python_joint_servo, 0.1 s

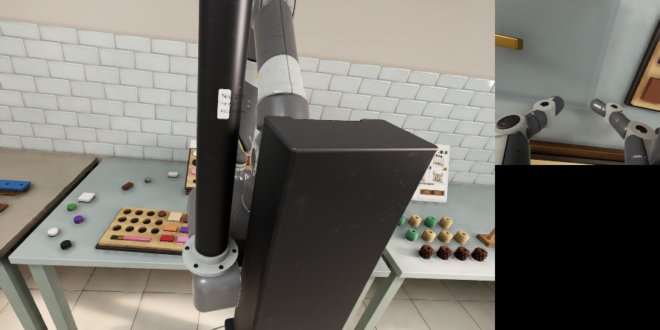R joints 5 40 5 135 -1 6 -91, 413 9 71, 0 5 -100, 5 100 5, 39, tips 0 -32 176, 30 125 157, 0 30 178, -30 125 157. Torso joints 880. Base. Camera -347 206 689, 84 -27 -48, -24 -96 11
arm.servo_j([0.095, 0.703, 0.080, 2.355, -0.011, 0.101, -1.593])
arm.gripper.move(0.039)
arm.move_thumb(0.000, -0.032, 0.176)
arm.move_index(0.030, 0.125, 0.157)
arm.move_middle(0.000, 0.030, 0.178)
arm.move_ring(-0.030, 0.125, 0.157)
torso.move(0.880)
base.move(0.000, 0.000, 0.000)

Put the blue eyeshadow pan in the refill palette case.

arm.servo_j([0.285, 0.701, 0.084, 2.367, -0.032, 0.091, -1.609])
arm.move_index(0.030, 0.124, 0.158)
